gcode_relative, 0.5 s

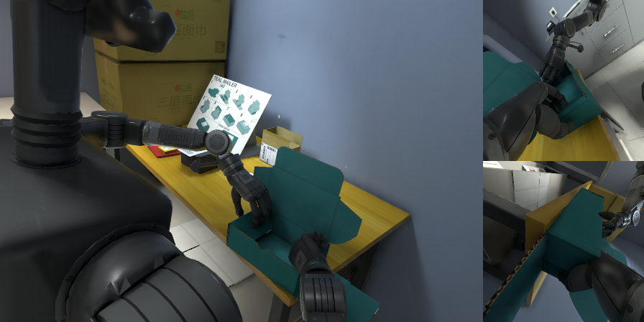R 532 -167 50, 94 -9 -32, 9 100 -3, 0, tips 14 43 123, 22 55 126, 6 53 126, -11 43 119, -28 49 109. L 491 27 58, 6 -20 -98, 5 98 -20, 34, tips 14 -21 124, 21 -70 125, 4 -70 125, -13 -66 122, -28 -67 109. Base. Camera -44 -362 549, 70 57 -43, 67 -74 10

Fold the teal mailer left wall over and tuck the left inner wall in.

T2 G91 G1 X11.6 Y-0.2 Z-18.7 A7.1 B-12.7 C1.1 S45.4
T2 M100 (thumb) 0.0 5.3 0.2
T2 M100 (index) -0.6 -10.7 0.7
T2 M100 (middle) 0.0 -7.6 0.2
T2 M100 (ring) 0.0 -10.8 0.0
T2 M100 (little) -0.1 -11.7 0.0
